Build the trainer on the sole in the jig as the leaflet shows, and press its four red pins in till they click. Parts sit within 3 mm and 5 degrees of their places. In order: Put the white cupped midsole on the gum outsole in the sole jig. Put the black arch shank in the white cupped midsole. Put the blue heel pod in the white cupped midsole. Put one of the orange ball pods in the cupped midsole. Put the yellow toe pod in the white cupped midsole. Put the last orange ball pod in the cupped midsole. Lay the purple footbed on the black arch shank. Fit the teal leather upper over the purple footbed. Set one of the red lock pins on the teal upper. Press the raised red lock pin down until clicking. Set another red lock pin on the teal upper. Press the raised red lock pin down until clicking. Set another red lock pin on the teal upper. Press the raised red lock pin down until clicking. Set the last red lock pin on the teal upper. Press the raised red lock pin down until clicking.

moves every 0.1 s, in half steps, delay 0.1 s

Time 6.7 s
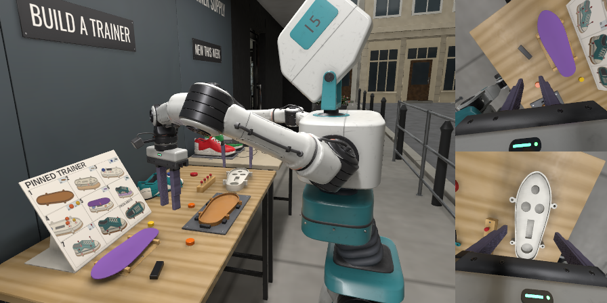C513 R510617633501600499598499482128e575546598 L455595455500600500415500553042e491518389

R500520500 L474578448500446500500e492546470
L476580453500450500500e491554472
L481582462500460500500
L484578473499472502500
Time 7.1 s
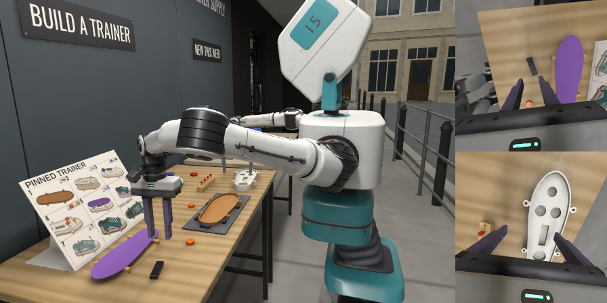C513 R510621633500600500598500482128e576547598 L449613444500600500401500515042e489529383

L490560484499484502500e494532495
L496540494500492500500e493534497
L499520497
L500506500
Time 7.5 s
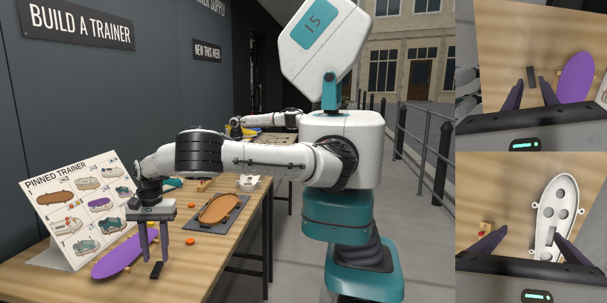C513 R510621633500600500598500482128e576547598 L447625441501600500400501504042e488535382

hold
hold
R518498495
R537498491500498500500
